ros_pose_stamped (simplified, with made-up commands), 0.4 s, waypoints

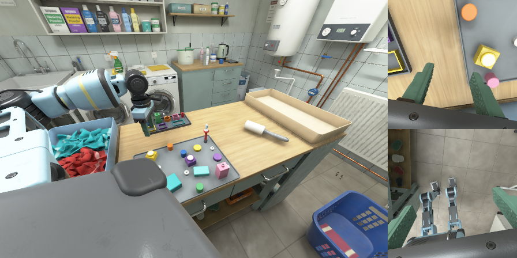R 388 -191 343, 0 0 -100, 0 -100 0, 110. L 338 527 116, 0 0 -100, -70 -71 -1, 52. Base. Head 47 38. Camera 177 63 470, 53 58 -62, 73 -68 0
right_pose: {position: {x: 0.3876, y: -0.1912, z: 0.3429}, orientation: {x: 1.000, y: 0.000, z: 0.000, w: 0.000}}
right_gripper: {position: 0.1100}
left_pose: {position: {x: 0.3383, y: 0.5267, z: 0.1160}, orientation: {x: -0.925, y: 0.380, z: -0.001, w: 0.002}}
left_gripper: {position: 0.0524}
base: {forward: 0.0000, left: 0.0000, turn_left: 0.000}
head: {pan: 0.824, tilt: 0.665}

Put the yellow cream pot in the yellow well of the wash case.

right_pose: {position: {x: 0.3877, y: -0.1911, z: 0.3430}, orientation: {x: 1.000, y: 0.000, z: 0.000, w: 0.000}}
left_pose: {position: {x: 0.2983, y: 0.4728, z: 0.0741}, orientation: {x: -0.898, y: 0.441, z: 0.000, w: -0.005}}
